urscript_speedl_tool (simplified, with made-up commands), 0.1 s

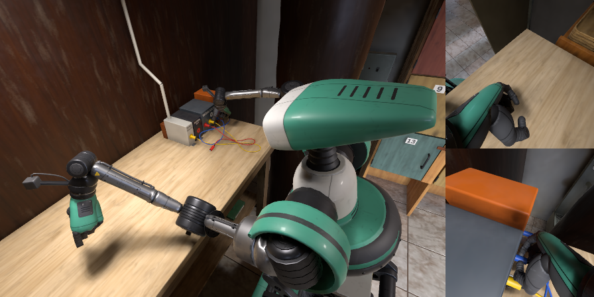R -80 640 1104, -43 90 6, 55 20 81, 1, tips 16 35 105, 19 57 108, 6 45 63, -10 43 56, -22 42 51. L -461 553 374, -59 79 16, -42 -47 78, 15, tips 17 -26 107, 17 -68 108, 6 -43 74, -10 -40 66, -21 -39 60. Base. Camera 678, -4 61 79, 100 6 0

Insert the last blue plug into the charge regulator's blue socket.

right: speedl(in_tool([0.009, 0.000, 0.001, 0.00, 0.00, 0.00]), a=5)
right: rq_move(254)
right: set_thumb([0.000, 0.000, 0.000])
right: set_index([0.000, 0.000, 0.000])
right: set_middle([0.000, 0.000, 0.000])
right: set_ring([0.000, 0.000, 0.000])
right: set_little([0.000, 0.000, 0.000])
left: speedl(in_tool([0.000, 0.000, 0.000, 0.00, 0.00, 0.00]), a=5)
left: rq_move(216)
left: set_thumb([0.000, 0.000, 0.000])
left: set_index([0.000, 0.000, 0.000])
left: set_middle([0.000, 0.000, 0.000])
left: set_ring([0.000, 0.000, 0.000])
left: set_little([0.000, 0.000, 0.000])
set_base([0.000, 0.000, 0.00])
